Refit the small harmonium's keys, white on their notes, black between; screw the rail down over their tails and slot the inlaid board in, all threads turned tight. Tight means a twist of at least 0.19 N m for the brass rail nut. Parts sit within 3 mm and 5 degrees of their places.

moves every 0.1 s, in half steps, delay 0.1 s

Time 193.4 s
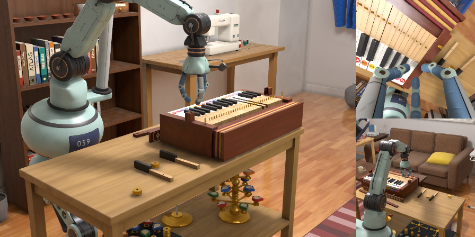C517 R510599638499600500434500424029t500478647i519511646m481511646e440508681

R429534402499498499500
R437560412
R448580427500498500500
R463598445
R477606466
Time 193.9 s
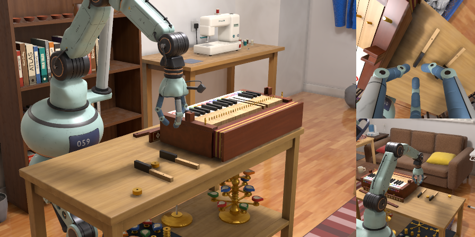C517 R495613618500600500436500424029t500478647i519511646m481511646e438511672

R489586485499500499500
R496558496
R500530500
R500510500
hold
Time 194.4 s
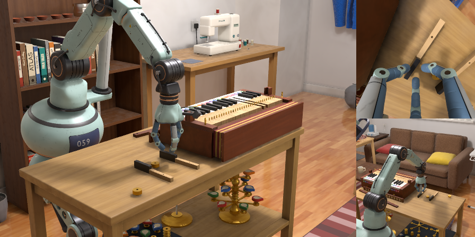C517 R492631614500600500436500424029t500478647i519511646m481511646e442518665

hold
R501510501
R500522503500502500500
R499528501
R500526500
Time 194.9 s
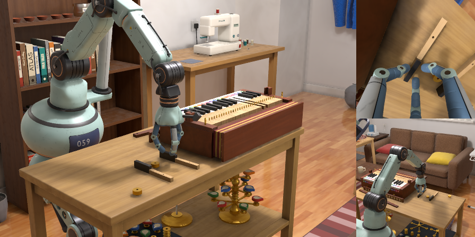C517 R492634615500600500435500424029t500478647i519511646m481511646e442519664

R500516500
hold
hold
R500500500
Rt500509500i494497500m506496500
Rt500510500
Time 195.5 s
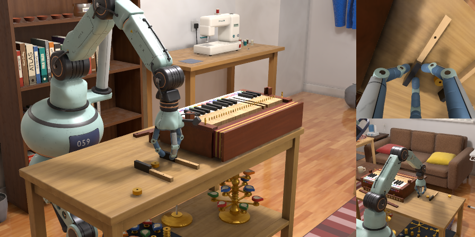C517 R492636615500600500435500424028t500478647i519511646m481511646e443521663

hold
Rt500508499i496497500m504497500
Rt500511497i495495499m505495499
Rt500514495i494493498m506494497
Rt500516493i493491496m506492496
Rt500517491i493489495m507489494
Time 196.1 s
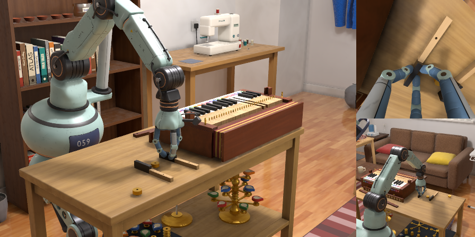C517 R492636615500600500435500424016t500486648i514510648m486510648e443521663

Rt500518489i493487493m506487493
hold
hold
hold
hold
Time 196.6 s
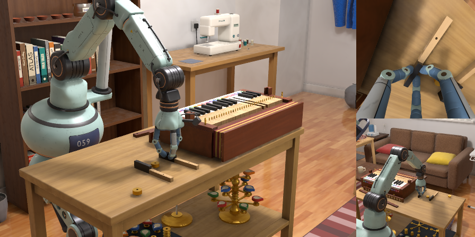C517 R492636615500600500435500424015t500487647i513510647m487510646e443521663

R500484500
R500462500
R500432500
R501408501
R506390508
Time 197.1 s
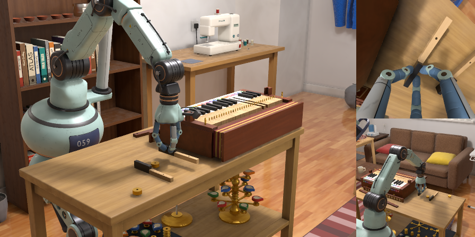C517 R492629615500600500435500424015t500487647i513510647m487510646e441517666

R514388520
R534400543
R552422568503502503500
R564448587
R569468594
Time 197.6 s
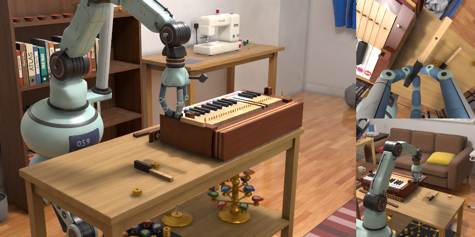C517 R499601624500600500435500424015t500487647i513510647m487510646e437508675

R574482598501502501500
R574492598503502503500
R574496598
R575496599503502503500
R572494599
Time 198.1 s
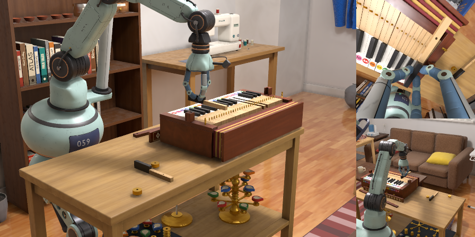C517 R519596650498600501434500425015t500487647i513510647m487510646e445509684

R572494599
R574494598503502500500
R574496598504502501500
R575496599
R575498599501502501500
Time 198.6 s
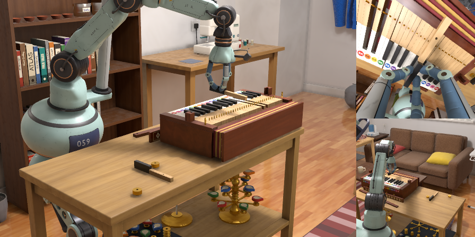C517 R539595677496600504432500426015t500487647i513510647m487510646e458518692

R569508594501502501500
R561524581
R538536550503500500500
R515538519
R503524505
